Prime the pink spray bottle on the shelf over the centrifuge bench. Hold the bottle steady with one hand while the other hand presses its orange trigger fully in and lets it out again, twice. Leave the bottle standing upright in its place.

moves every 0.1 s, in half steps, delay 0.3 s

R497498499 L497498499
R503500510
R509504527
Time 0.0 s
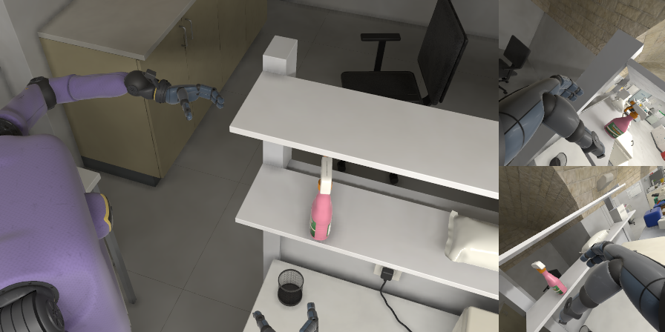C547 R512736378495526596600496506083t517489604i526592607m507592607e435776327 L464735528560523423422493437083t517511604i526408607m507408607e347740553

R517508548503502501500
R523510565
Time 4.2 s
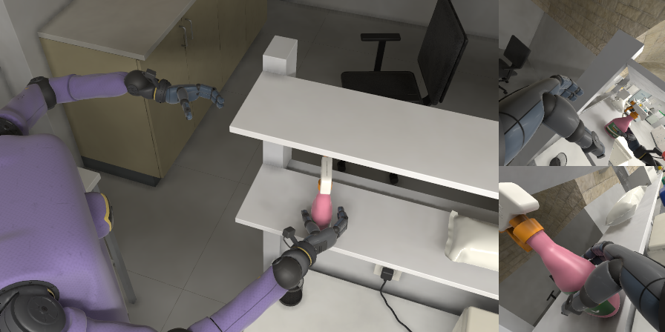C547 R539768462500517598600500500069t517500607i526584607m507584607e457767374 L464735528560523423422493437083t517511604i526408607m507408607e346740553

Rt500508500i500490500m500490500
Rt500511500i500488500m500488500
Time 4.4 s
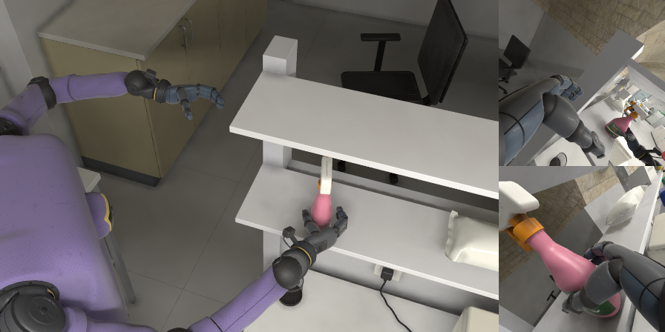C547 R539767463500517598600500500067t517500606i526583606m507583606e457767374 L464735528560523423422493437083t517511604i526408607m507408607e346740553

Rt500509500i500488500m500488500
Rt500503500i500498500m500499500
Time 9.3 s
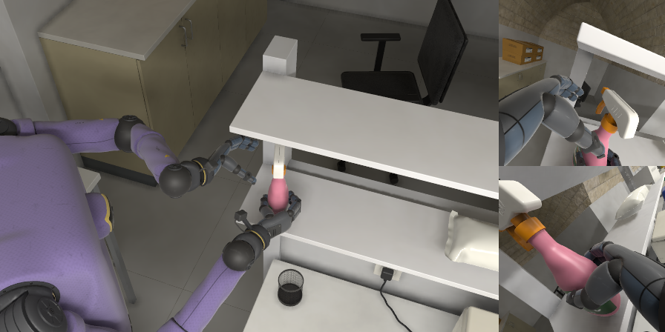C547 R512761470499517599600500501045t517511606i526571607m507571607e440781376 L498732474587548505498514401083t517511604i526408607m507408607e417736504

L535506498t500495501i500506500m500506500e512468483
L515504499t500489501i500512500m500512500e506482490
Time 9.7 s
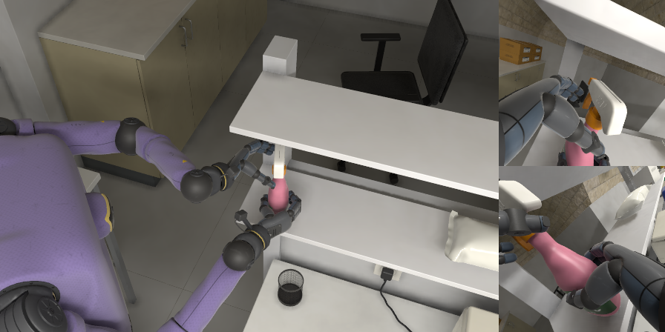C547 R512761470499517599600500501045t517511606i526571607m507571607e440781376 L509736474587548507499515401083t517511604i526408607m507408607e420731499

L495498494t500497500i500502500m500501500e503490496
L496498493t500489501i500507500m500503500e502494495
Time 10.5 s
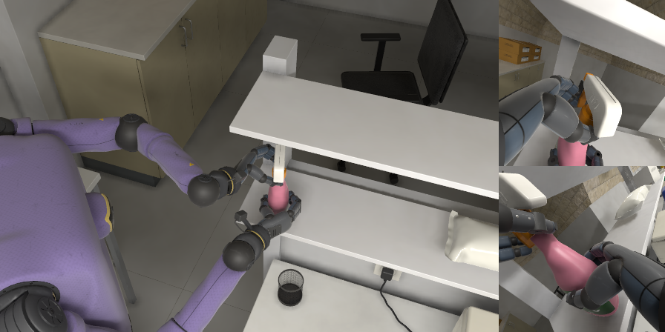C547 R512761470499517599600500501045t517511606i526571607m507571607e440781376 L511737472588548506499515401050t517490607i526425607m507425607e421728498

R496498497498500501500 Lt502474493i500522494
hold
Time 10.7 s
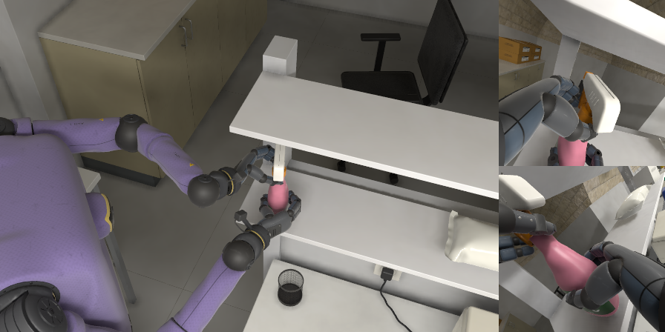C547 R512760470499517599600500501045t517511606i526571607m507571607e440781376 L511737472587548506499515401044t517487606i526427607m507427607e421728498

hold
hold
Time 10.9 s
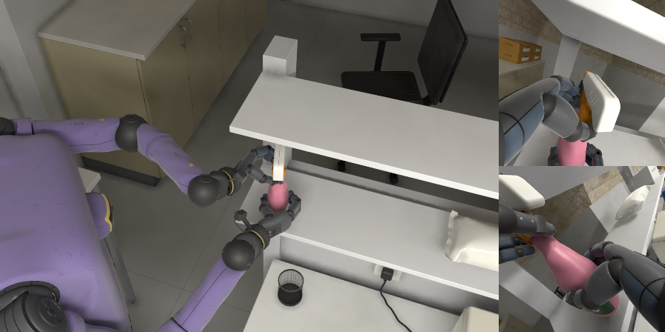C547 R512760470499517599600500501045t517511606i526571607m507571607e440781377 L511737472587548506499514401043t517487606i526429606m507429606e421728498

L493492504t501479496i500515497m500508499
L493490508504502500500t500493499i500505499m500503499
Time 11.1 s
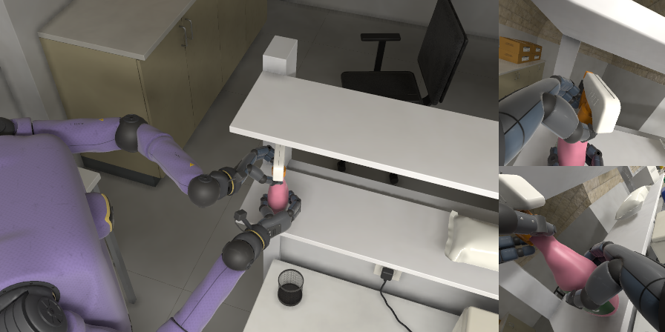C547 R512760470499517599600500501045t517511606i526571607m507571607e440781377 L511737472587548506499514401043t517488606i526429606m507429606e421728498

L494490510t500501500i500499500m500499500
L494490510
Lt501497500i500499500m500499500
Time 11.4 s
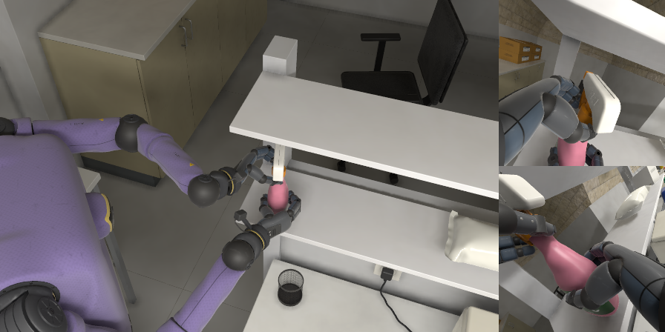C547 R512760470499517599600500501045t517510606i526571607m507571607e440781377 L511737473587548506499514401044t517488606i526429606m507429606e420728499

Lt501497500i500499500m500499500
Lt502509500i500488500m500489500
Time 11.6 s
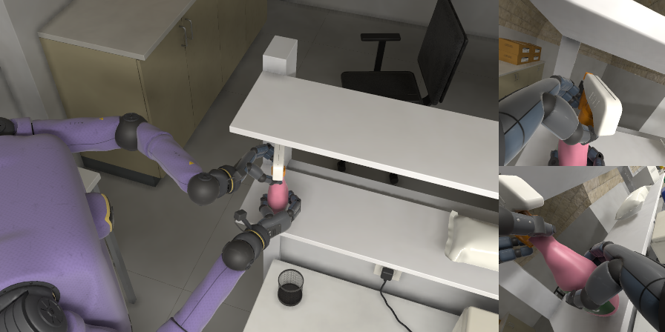C547 R512760470499517599600500501045t517510606i526571607m507571607e440781376 L511736474587548507499516401055t516496605i526425607m507425607e420728499

Lt502510500i500486499m500492500
Lt502510500i500487499
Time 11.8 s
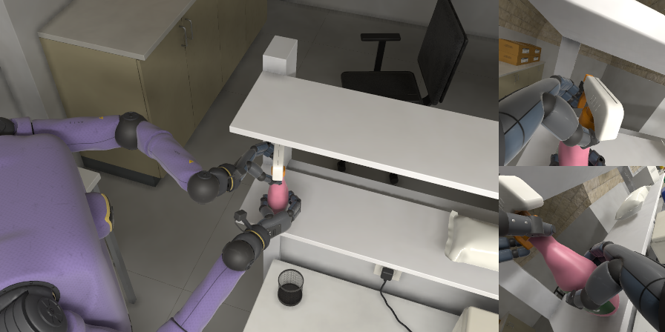C547 R512760470499517599600500501045t517510606i526571607m507571607e440781376 L511736474587548507499516401058t516497605i526424607m507424607e420728500

Lt501504500i500498500
Li500501500
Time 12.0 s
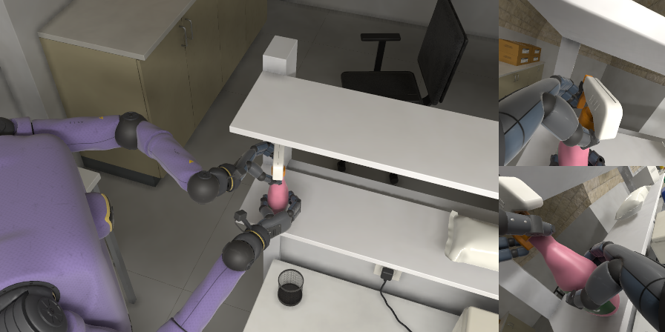C547 R512761470499518598600500501045t517511606i526571607m507571607e440781376 L511735474588548507499516401068t516501605i526418607m507418607e420727500

Lt500494501i500505500m500505500
L496500495t500490500i500505500m500505500
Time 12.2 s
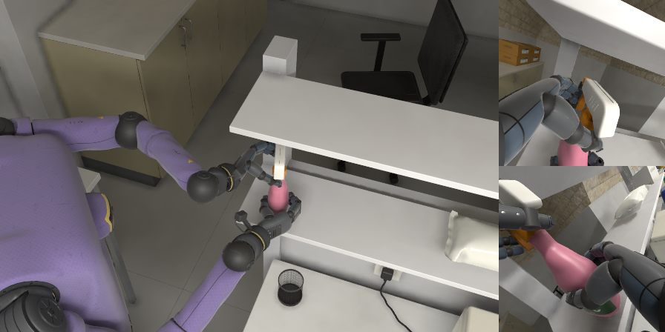C547 R512761470499518598600500501045t517511606i526571607m507571607e440781376 L511735474588548507499516401079t517508605i526413606m507413606e420727500

L496500493t500489500i500510500m500510500
L496498491t500490499i500512500m500512500
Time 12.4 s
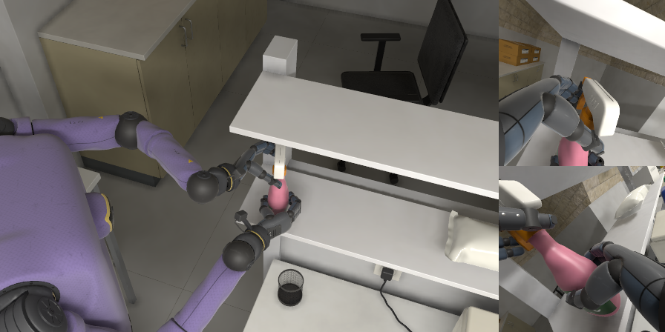C547 R512761470499518598600500501045t517511606i526571607m507571607e440781376 L511735474588548507498516401078t517507605i526414607m507414607e420727500

L496498491t499490500i500498500m500512500
Lt500493501i500503500m500501500
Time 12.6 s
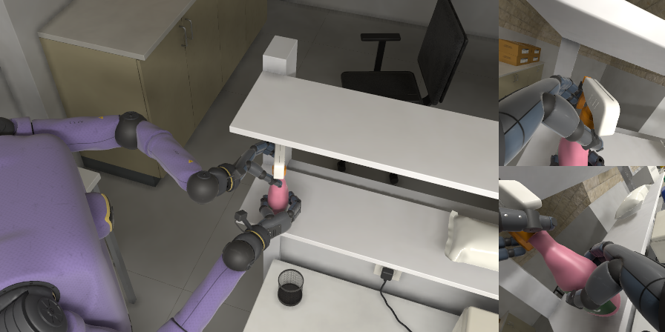C547 R512761470499518598600500501045t517511606i526571607m507571607e440781376 L511736474587548507498516401068t517500606i526417607m507417607e420728499

Lt502482500i500510499m500504500
Lt502472497i500520497m500510499
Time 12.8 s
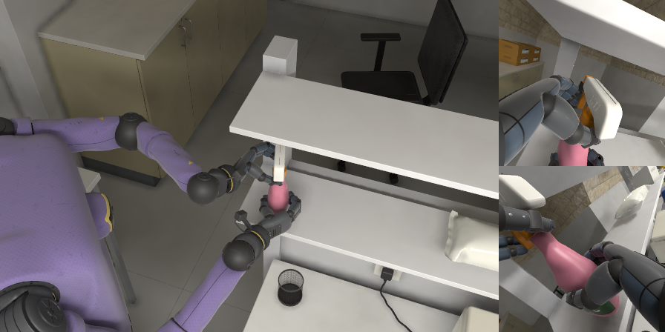C547 R512761470499517598600500501045t516511606i526571607m507571607e440781376 L511736473588548507499516401060t517498605i526422607m507423607e420728499

hold
Lt502472495i500523496m500512499
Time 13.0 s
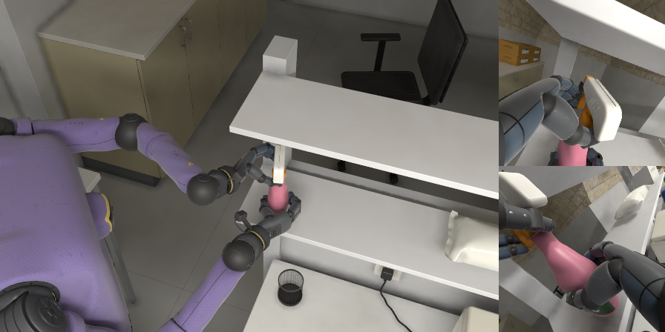C547 R512761470499517598600500501045t516511606i526571607m507571607e440781376 L511736472588548507499516401059t516496606i526421607m507421607e420728498

Lt501472494i500523496m500512499
Lt501472493i500523495m500513498
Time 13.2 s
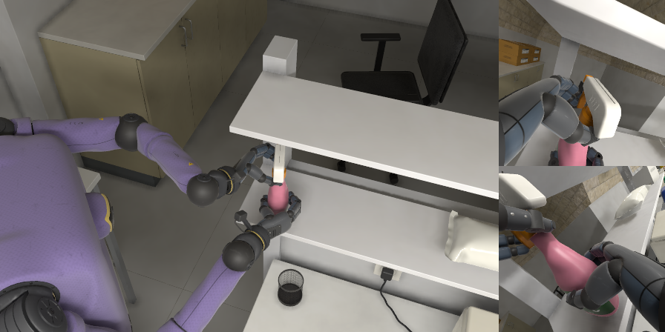C547 R512761470499517599600500501045t517511606i526571607m507571607e440781376 L511736472587548506498516401052t517491606i526424607m507424607e420728498

Lt501472493
hold
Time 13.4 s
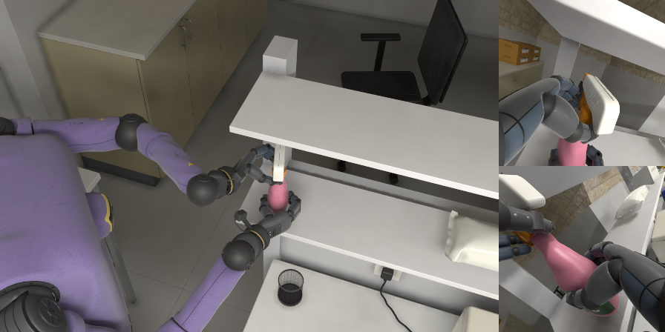C547 R512761470499517599600500501045t517510606i526571607m507571607e440781376 L511736472587548506498516401047t518490606i526427606m507427606e420728498

Rt505529494m500489498 Lt501478496i500516497m500508499
L495496504t500492500i500505500m500503500
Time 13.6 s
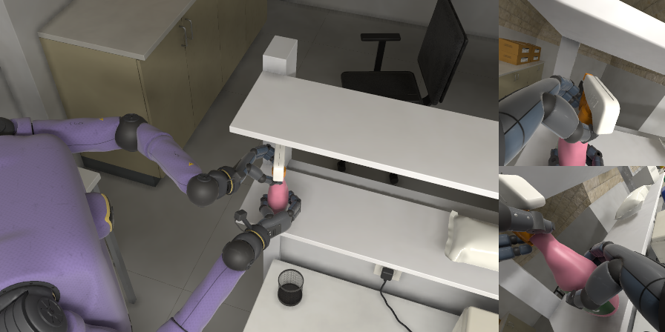C547 R512761470499517599600500501045t517510606i526571607m507571607e440781376 L511736472587548506499516401047t518490606i526428606m507428606e420728498

L495496507t500501500i500499500m500499500
L495496509t500502500i500497500m500497500
L495496507500500500500t500501500i500497500m500497500
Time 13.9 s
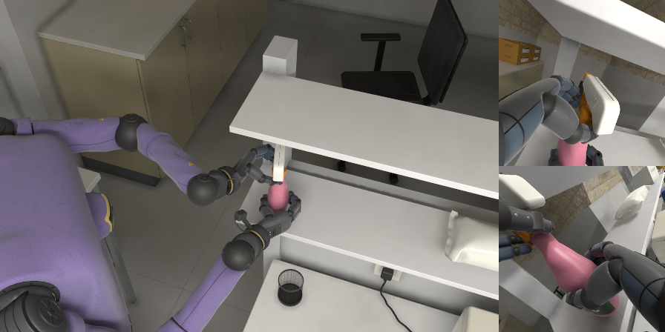C547 R512761470499517599600500501045t517510606i526571607m507571607e440781376 L511736473587548506499516401049t518491606i526427607m507427607e420728498

Lt500511500i500486500m500488500
L492496502t500515498i500482499m500487500
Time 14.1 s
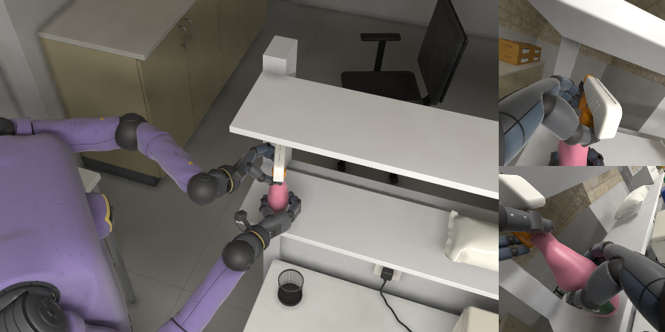C547 R512761470499517598600500501045t517510606i526571607m507571607e440781376 L511736474587548507499516401060t517498605i526423607m507423607e420728499

L480494501t500514497m500489500
R497494499 L465490502t500506498i500494499
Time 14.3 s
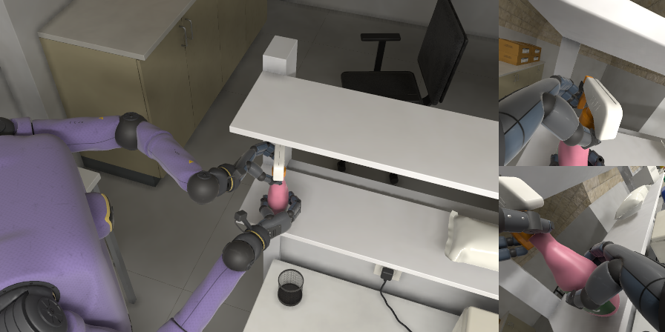C547 R512761470499517598600500501045t517510606i526571607m507571607e440781376 L511736474587548507499516401065t517500606i526419607m507419607e420728500

R509492491 L449484501499500498500t500501500i500499500e493498526
R523492480 L436480500e489498532
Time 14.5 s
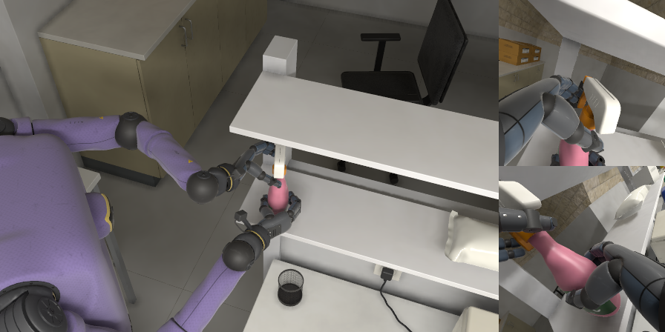C547 R512761470499517598600500501045t517510606i526571607m507571607e440781376 L509735474587548507499516401083t517511604i526409607m507409607e420728501

R540490469500502500500 L428480500e487498533
R551490464 L427480500e488496530
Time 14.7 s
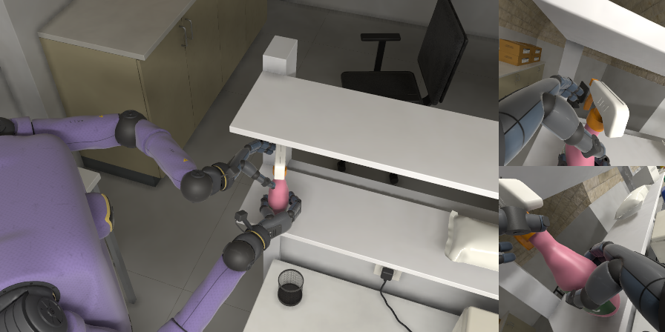C547 R513761469499518598600500501045t517510606i526571607m507571607e441781376 L504734474588548506499515401083t517512603i526407606m507407606e419728504

R552490470500502500500 L442484500
R545494478 L458488501
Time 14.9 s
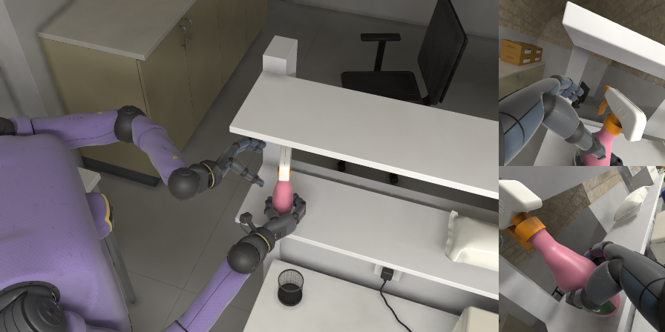C547 R517760466499518598600500501045t517510606i526571607m507571607e444779373 L497732474588548506499515401083t517512604i526408607m507408607e417728508

R539492485498502501500 L467488496e498478510
R539494488e518482500 L466490494500502500500e497418517
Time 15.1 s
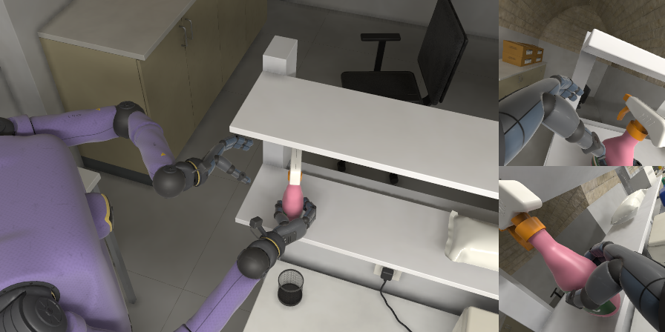C547 R524760462500518598600501500045t517510606i526571607m507571607e448776371 L490731474588548506499516401083t517512604i526408607m507408607e416727511

R541504498499502498500e529466508 L464490500502500499500e495402518
R546520511500502500500 L462488503e492424511
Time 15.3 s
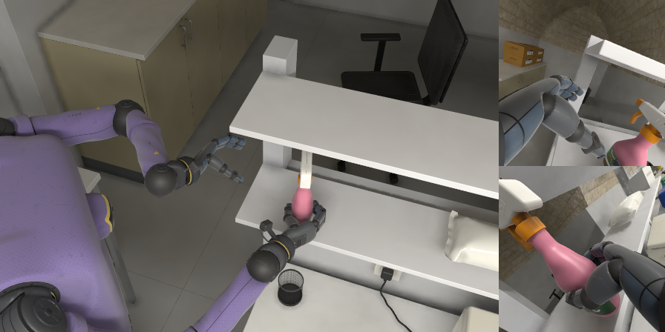C547 R529760461500518598600501500045t517510606i526571607m507571607e451774370 L487730474588548506499516401083t517512604i526408607m507408607e416726512

R535526512500504500500 L474492502e494456505
R511528508
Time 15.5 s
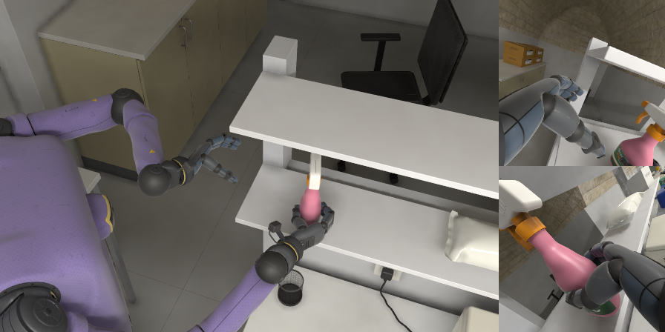C547 R534761460501518598600501499045t518510606i526571607m507571607e454771370 L483729474588547507499516401083t517512604i526408607m507408607e415714514

R498516505
R496506502 L495496498
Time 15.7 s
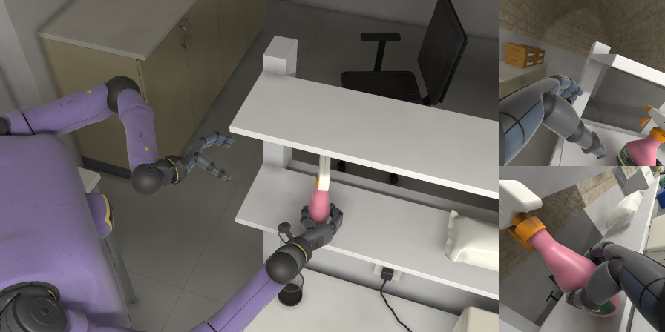C547 R538764462502518598600501498045t518511606i526571607m507571607e457767372 L480728475588547507499516401083t517512604i526408607m507408607e414709515

R495500498
hold
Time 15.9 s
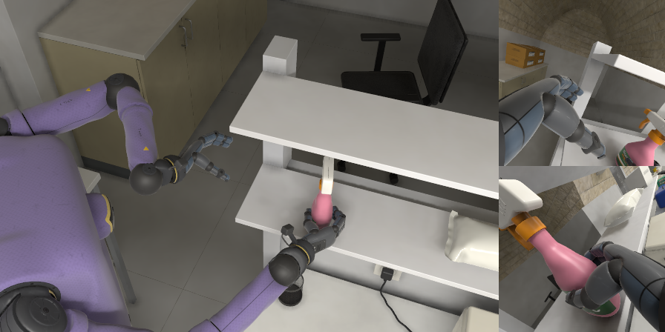C547 R539767462502518598600501498045t518510606i526571607m507571607e457768372 L481728475588548507499516401083t517512604i526408607m507408607e414709515

hold
hold
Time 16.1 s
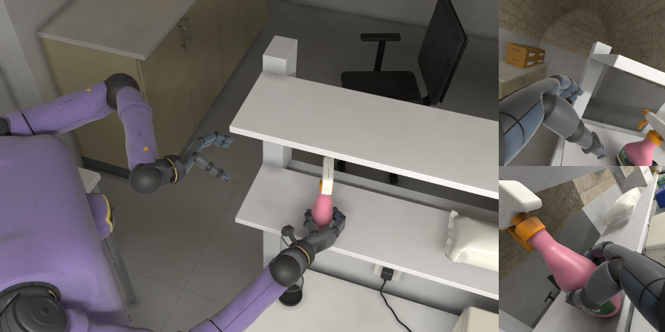C547 R539767462502518598600501497045t518510606i526571607m507571607e457767372 L480728475588548507499516401083t517512604i526408607m507408607e414709515

hold
hold
Rt503529494 L495496498
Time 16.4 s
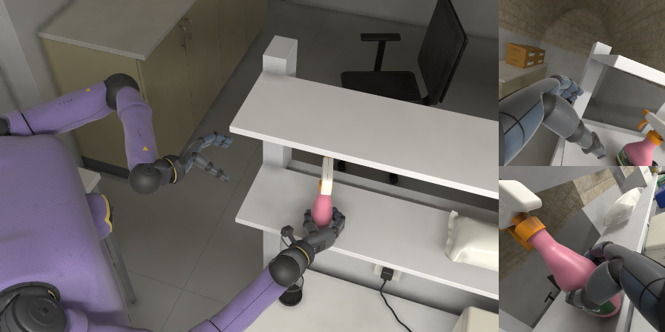C547 R539767462502518598600501497045t518510606i526571607m507571607e457767372 L480728475588548507499516401083t517512604i526408607m507408607e414709515

L495494498
hold
L496496500
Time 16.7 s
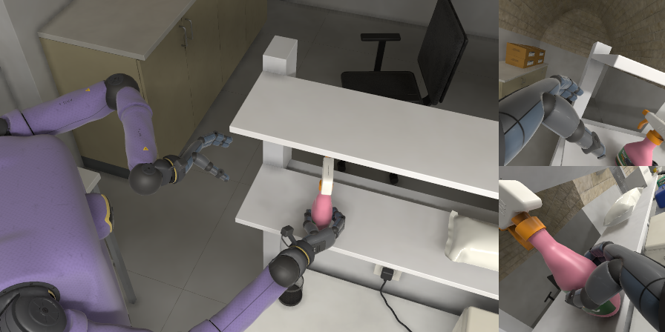C547 R539767462502518598600501497045t518510606i526571607m507571607e457767372 L480728474588548507499516401083t517512604i526408607m507408607e414709515

hold
R496494500 Le499486498
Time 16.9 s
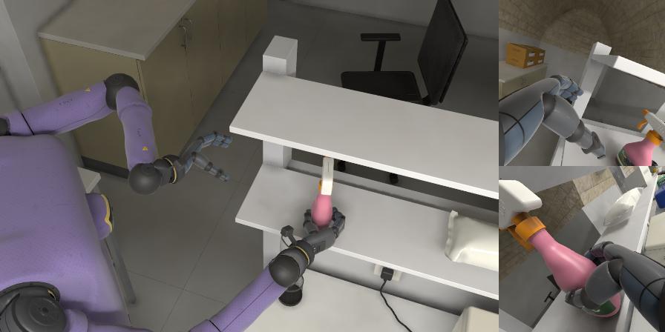C547 R539767462502518598600501497045t518510606i526571607m507571607e457767372 L480728474588548507499516401083t517512604i526408607m507408607e414709515

hold
Rt502529494
hold
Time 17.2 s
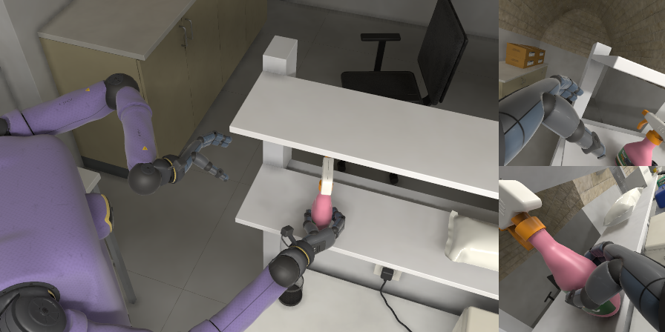C547 R539767462502518598600501497045t518510606i526571607m507571607e457767372 L480728474588548507499516401083t517512604i526408607m507408607e414707514

hold
R496496500t501515498i500490498m500494499
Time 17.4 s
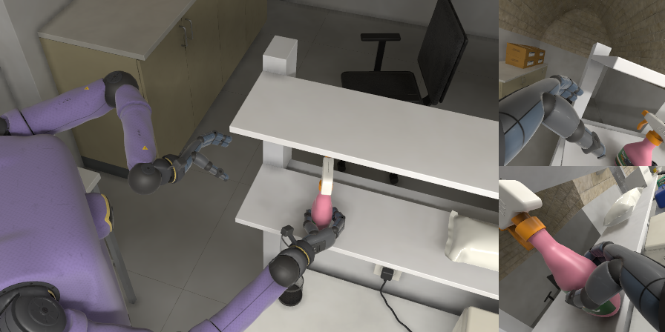C547 R539767462502518598600501497045t518510606i526571607m507571607e457767372 L480728474588548507499516401083t517512604i526408607m507408607e414707514

Rt501500500i500501500m500499500
Rt501498500i500502500m500502500
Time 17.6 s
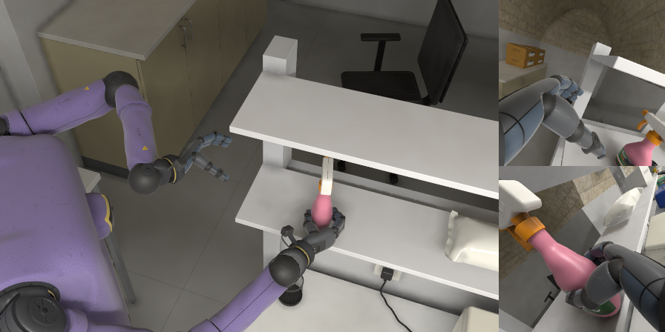C547 R539767462502518598600501497045t517510606i526571607m507571607e457767372 L480728474588548507499516401083t517512604i526408607m507408607e414707514

Rt501496500i500504500m500504500
Rt501490500i500510500m500510500
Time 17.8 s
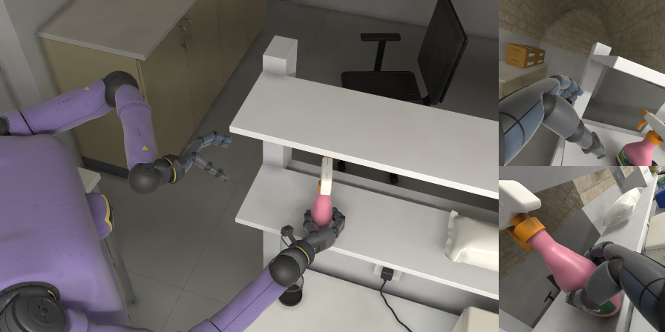C547 R539767462502518598600501497045t517510606i526571607m507571607e457767372 L480728474588548507499516401083t517512604i526408607m507408607e414707514

Rt500489499m500510500
Rt500494500i500505500m500505500
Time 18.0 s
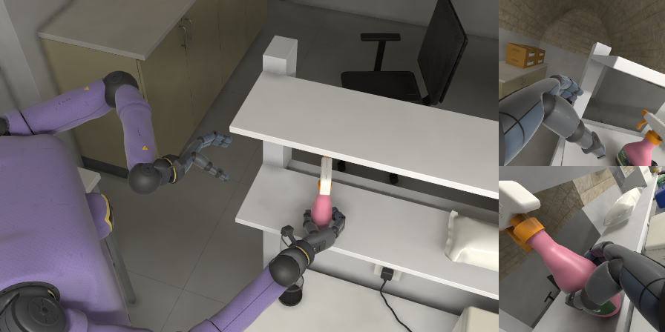C547 R539767462502518598600501497049t517508606i526572607m507572607e457767372 L480728474588548507499516401083t517512604i526408607m507408607e414707514

Rt499499500
R495498489t500490499i500511500m500511500
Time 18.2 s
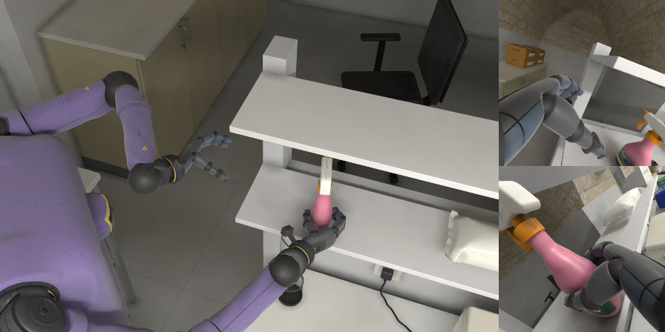C547 R539767462502518598600501497059t518503606i526578607m507578607e457767372 L480728474588548507499516401083t517512604i526408607m507408607e414707514

R494498474
R494498452
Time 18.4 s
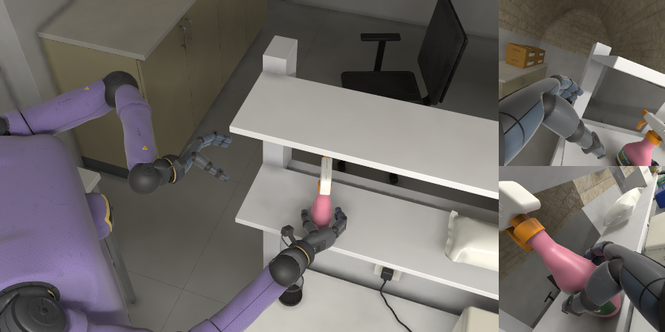C547 R539767462502518598600501497067t517498606i526581607m507581607e457767372 L480728474588548507499516401083t517512604i526408607m507408607e414707514

R493494432t500497499
R494488416
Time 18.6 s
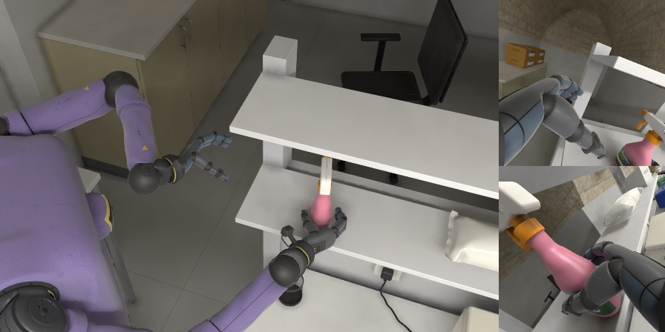C547 R539767461502518598600501497076t517494605i526586607m507586607e457768370 L480728474588548507499516401083t517512604i526408607m507408607e414707514

R493484410
R494482411
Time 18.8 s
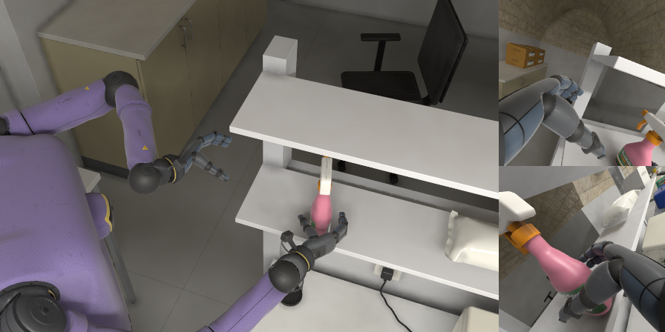C547 R539767455502519598600501497083t517489604i526591607m507591607e456769364 L480728475588548507499516401083t517512604i526408607m507408607e414707514

R493482419e493494432
R494482429e493494445
